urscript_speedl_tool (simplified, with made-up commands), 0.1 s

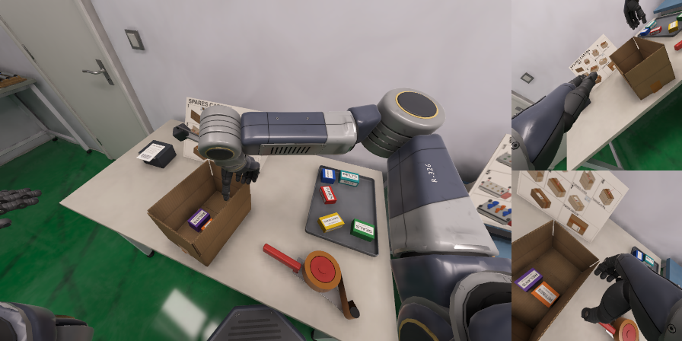R -60 397 309, -15 97 -18, 36 22 91, 66, tips 15 6 125, 21 87 125, 4 87 126, -12 88 122, -28 90 109. L -512 363 140, 14 97 22, -51 26 -82, 30, tips 56 -104 74, 27 -144 97, 4 -153 102, -18 -145 97, -40 -123 85. Base. Head -3 47. Camera 1425, 0 73 68, 100 0 0

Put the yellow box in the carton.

right: speedl(in_tool([-0.213, 0.086, -0.038, -0.01, 0.06, -0.37]), a=5)
right: rq_move(81)
right: set_thumb([0.000, 0.000, 0.000])
right: set_index([0.000, 0.000, 0.000])
right: set_middle([0.000, 0.000, 0.000])
right: set_ring([0.000, 0.000, 0.000])
right: set_little([0.000, 0.000, 0.000])
left: speedl(in_tool([0.000, 0.000, 0.000, 0.00, 0.00, 0.00]), a=5)
left: rq_move(176)
left: set_thumb([0.000, 0.000, 0.000])
left: set_index([0.000, 0.000, 0.000])
left: set_middle([0.000, 0.000, 0.000])
left: set_ring([0.000, 0.000, 0.000])
left: set_little([0.000, 0.000, 0.000])
set_base([0.000, 0.000, 0.00])
set_head([0.00, 0.00])
